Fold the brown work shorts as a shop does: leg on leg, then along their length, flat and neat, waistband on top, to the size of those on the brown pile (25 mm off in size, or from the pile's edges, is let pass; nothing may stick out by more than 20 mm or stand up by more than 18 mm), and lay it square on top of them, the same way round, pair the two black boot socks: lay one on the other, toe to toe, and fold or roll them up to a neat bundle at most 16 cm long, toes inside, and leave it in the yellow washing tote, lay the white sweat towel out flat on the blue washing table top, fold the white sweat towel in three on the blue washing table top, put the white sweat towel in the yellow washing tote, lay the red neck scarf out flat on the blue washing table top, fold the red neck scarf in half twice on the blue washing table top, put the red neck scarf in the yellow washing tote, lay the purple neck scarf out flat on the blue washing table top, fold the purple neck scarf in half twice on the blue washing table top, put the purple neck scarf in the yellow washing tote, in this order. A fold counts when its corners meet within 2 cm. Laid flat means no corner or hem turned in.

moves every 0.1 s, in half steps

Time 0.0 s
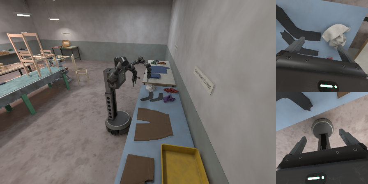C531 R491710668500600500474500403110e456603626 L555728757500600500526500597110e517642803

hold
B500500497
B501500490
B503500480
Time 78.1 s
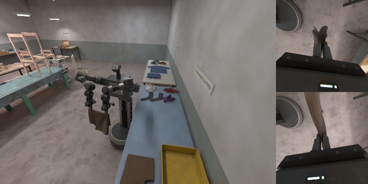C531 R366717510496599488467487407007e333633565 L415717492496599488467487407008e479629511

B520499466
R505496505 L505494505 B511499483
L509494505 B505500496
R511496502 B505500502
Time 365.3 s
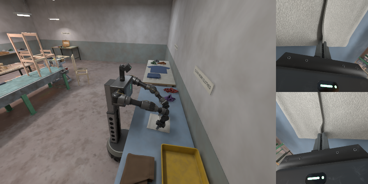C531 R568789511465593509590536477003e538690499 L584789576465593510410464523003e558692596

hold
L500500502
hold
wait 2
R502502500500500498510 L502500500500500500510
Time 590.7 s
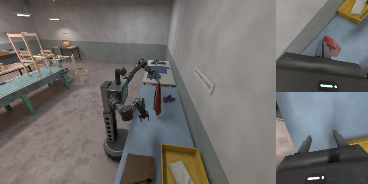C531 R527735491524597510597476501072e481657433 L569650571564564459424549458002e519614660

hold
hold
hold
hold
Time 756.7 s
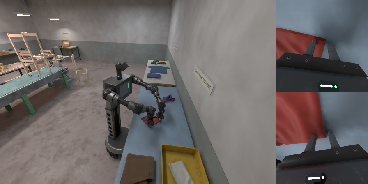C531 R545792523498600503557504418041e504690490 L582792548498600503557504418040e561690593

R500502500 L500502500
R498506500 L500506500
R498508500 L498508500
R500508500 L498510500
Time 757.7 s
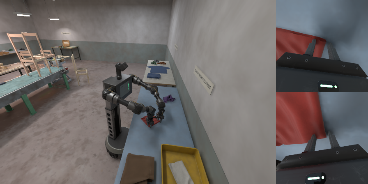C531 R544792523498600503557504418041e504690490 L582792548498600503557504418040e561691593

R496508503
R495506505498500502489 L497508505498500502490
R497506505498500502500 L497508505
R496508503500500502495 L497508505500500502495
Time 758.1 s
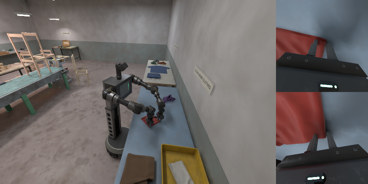C531 R544792524498600503557504418030e504690491 L581792549498600503557504418030e562690594

R495508505 L497508507
R495508505500500502494 L497508507502500502494
R495508505500500502500 L495508509
R495508505502500502494 L495508509502500502494
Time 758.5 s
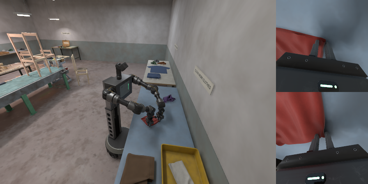C531 R543792525497600504557505418020e504691491 L581792549497600504557505418021e562690594

R495506505503500504500 L495508509503500504500
R496506503
R496508503 L499508504502500502500
hold
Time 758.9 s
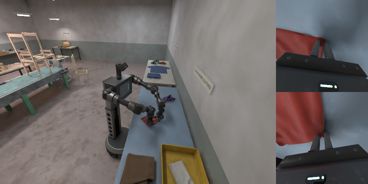C531 R543792525496600506557507418015e504691490 L580792550496600505556506418017e562690594

hold
hold
R496506503500500502492 L499508504
R496506503500500502492
R495508505500500502492
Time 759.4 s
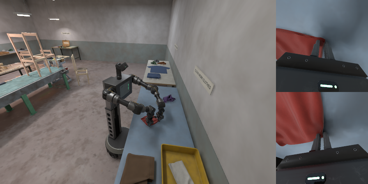C531 R543792526496600506557507418006e504691491 L580792550496600505556507418017e561690594

R495508505
R495506505
hold
R496508503
hold
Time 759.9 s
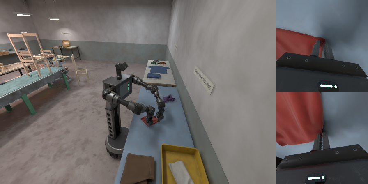C531 R542792527496600506557507418006e504691491 L580792550496600505556507418017e562690594

hold
hold
L499508506511500506500
L499506504518498509500
L498504500513498508500e457526446
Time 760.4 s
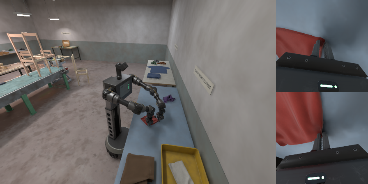C531 R542792527496600506557507418006e504691491 L580792550492599512557515419015e557692587

L498504500e472530476
L498504502500500502503e484530490
Le487524494
Le486522490
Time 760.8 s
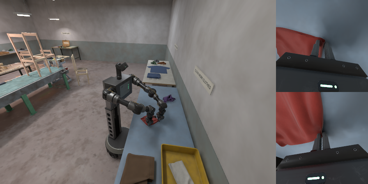C531 R542792527496600506557507418006e504691491 L580792551491599513557516419018e553697584

L500506500502500500497
Le484512488
Le484512490
hold
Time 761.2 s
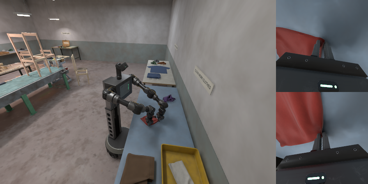C531 R542792527496600506557507418006e504691491 L580792550491599513557516419015e551699582

hold
hold
Le499514508
L498506502500500502503
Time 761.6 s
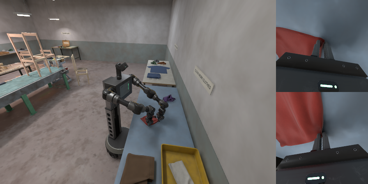C531 R542792527496600506557507418006e504691491 L580792550492599513557515419015e550700582

Le507518521
L497506505
Le506524525
L498506502500500500497
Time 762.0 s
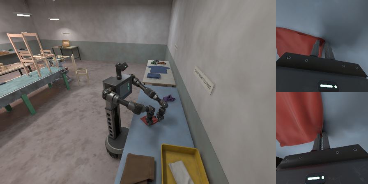C531 R542792527496600506557507418006e504691491 L580792551491599513557516419018e552703586

Le502528524
L498506502500500502491e497530519
Le495532519
L498506502500500500507e491536518
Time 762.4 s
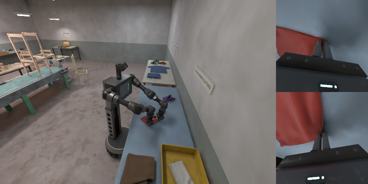C531 R542792527496600506557507418006e504691491 L580791550491599513557516419010e552708590

L500506502500500500500e486538516
Le484540513
L500506500e479542509
L500506500505500503503e482528501
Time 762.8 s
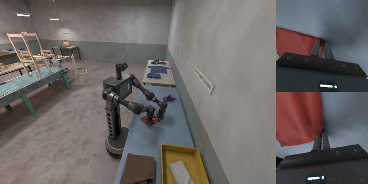C531 R542792527496600506557507418006e504691490 L580792551491599513556516419018e549716593

L498502500514500510500
L498502502516500512511
L495502507511500508500
L497504505502500502511
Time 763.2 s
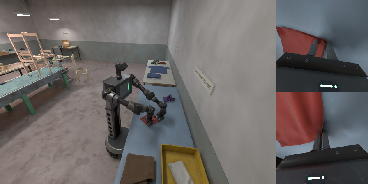C531 R542792527496600506557507418006e504691491 L579791552485596522555527421033e549712590

L495504507498500498500
L498508502493500495500
L495510497485502492500e479550524
L497512496480502487500e444592527
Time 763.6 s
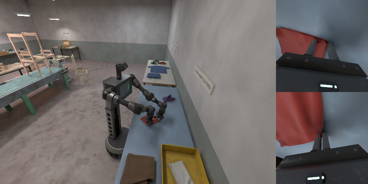C531 R542792527496600506557507418006e504691491 L578791552490598514555518419038e548717592

R498506498 L498514502477498483500e419608525
L499514508482498487500e428586520
L499510506491498493500e463542512
L499508504498500498500e489514506
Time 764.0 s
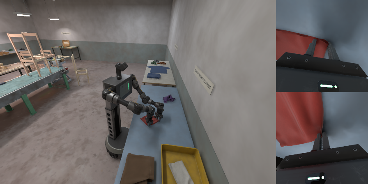C531 R542792527496600506557507418005e504691490 L578792552498600503557504418038e535733596

hold
hold
hold
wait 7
L498506502
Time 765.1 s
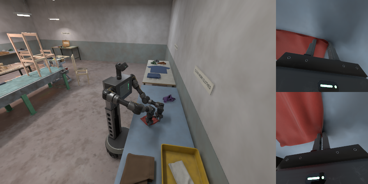C531 R542792527496600506557507418005e504691491 L578792553498600504557504418038e535733596

hold
hold
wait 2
L500508502500500500495
L499508504
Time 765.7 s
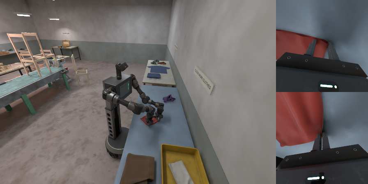C531 R542792527496600506557507418005e504691491 L578792553498600504557504418038e535733596

L497508507500500500490
L495508507
L497508507500500500495
L497508507
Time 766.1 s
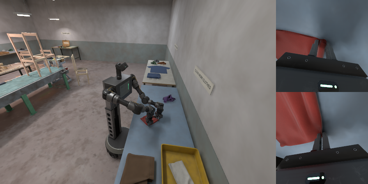C531 R542792527496600506557507418005e504691491 L578792554497600504557505418024e534733595

L497508505500500500495
L495508507502500502500
L497508507502500502494
L497508507502500502500
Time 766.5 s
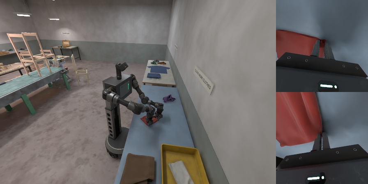C531 R542792527496600506557507418005e504691491 L577792555497600505557506418017e532734594

L495508507502500502500
hold
L499508504
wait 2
L500506502498500498506
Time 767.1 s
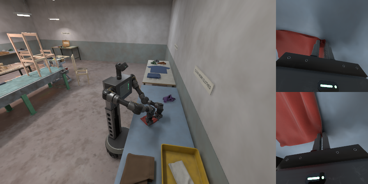C531 R542792527496600506557507418005e504691491 L577792555496600506557507418016e532734594

L504504497495500497524
L507502493493500495500e492514511
L512500486493500495528e498510514
L513500482495502497500e508502513
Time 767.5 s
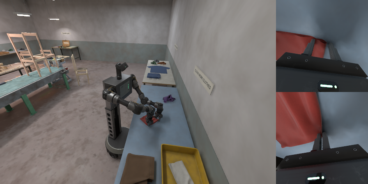C531 R542792527496600506557507418005e504691490 L578792553499600502557502418054e530736595

L514500484498502498508
L510496486498500498500
L507488493
L503470495e478502477
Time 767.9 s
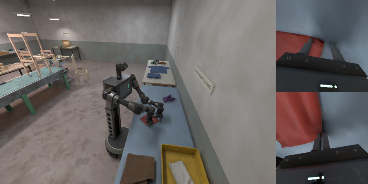C531 R542792527496600506557507418005e504691490 L580791551500600501557501418062e532735596

L502458498e466502465
L498470498e476502474
L500488500e490500489
Le498500500
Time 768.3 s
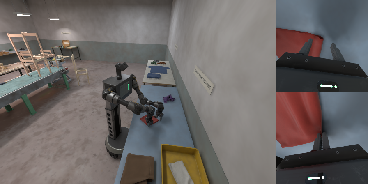C531 R542792527496600506557507418005e504691490 L580785550500600500557500418062e528735591

hold
L500500500
hold
hold
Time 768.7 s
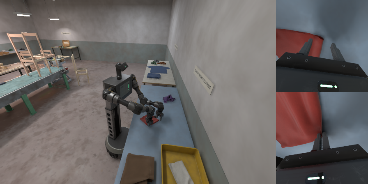C531 R542792527496600506557507418005e504691490 L580784551500600500557500418062e528735591

hold
Le508492497
hold
Le511488494
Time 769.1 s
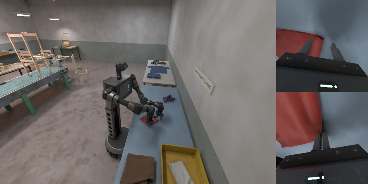C531 R542792527496600506557507418005e504691490 L580784551500600500557500418062e529734590

hold
hold
hold
L502496500
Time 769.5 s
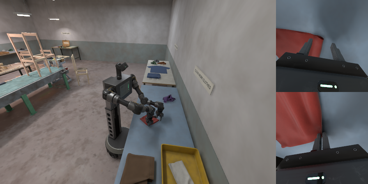C531 R542792527496600506557507418005e504691490 L580784551500600500557500418062e529733590

L502492502498500498500e488506498
L504484501495500495500e475516498
L505480503495500493500e469522499
L505486503e475522506
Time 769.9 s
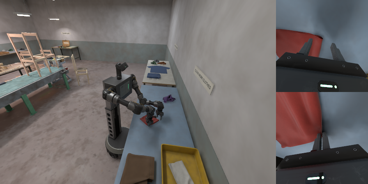C531 R542792527496600506557507418005e504691491 L581781551503600497557496418062e525736589

L502496502e482524515
Le487522520
Le487520520
Le489518522
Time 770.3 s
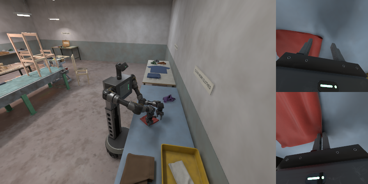C531 R542792527496600506557507418005e504691490 L581781551503600497557496418062e522740593

Le489518522
Le493516521
Le495514521
Le497512519
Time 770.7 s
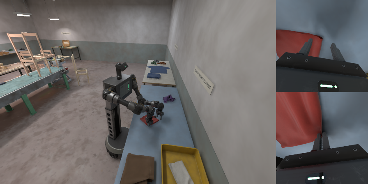C531 R542792527496600506557507418005e504691490 L581781551503600497557496418062e521743597

L500500500e499510518
Le501508518
L504490501497500496497
L509474507493500491500
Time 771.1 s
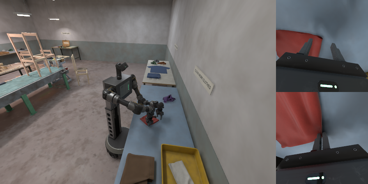C531 R542792527496600506557507418005e504691491 L581779552505600496556494418059e521745600

L516458512490498487500
L523448517490498487497
L529446520492500489495e509500507
L532446521493500491500e515496506
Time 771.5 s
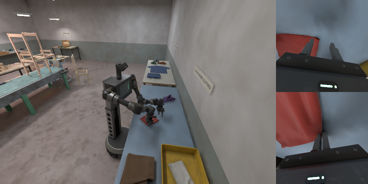C531 R542792527496600506557507418005e504691491 L586769555514598489556483419054e520746601

L532452521493500491500
L532460521495500493500
L527470518497500494497
L525474514497500494500
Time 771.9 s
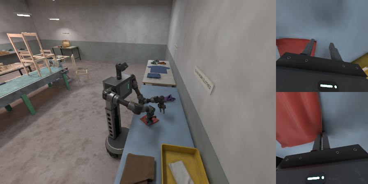C531 R542792527496600506557507418005e504691490 L592761559519597485555477420051e523744602

L518482511497500496500
L511490506
L507496503
hold
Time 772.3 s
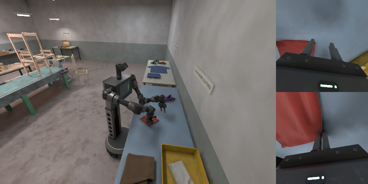C531 R542792527496600506557507418005e504691490 L594759561520597484555476420051e525744602

hold
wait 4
L502500500500500498500
R498506500500500500495 L504498497
L509492494501500494500
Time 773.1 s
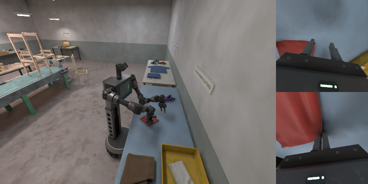C531 R542792527496600506557507418003e504691490 L595758560521597484554475420051e525744602

L515486492502498489500
L520480489502498486500
L526474484501498482500
L529470479502498477500
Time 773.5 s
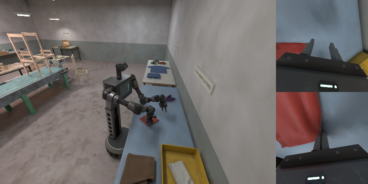C531 R542792527496600506557507418002e504691490 L599754557532594486552470420051e528743604

L530468475504498473500
L528468471502498471500
L527468467499500470500
L523472466499502468500
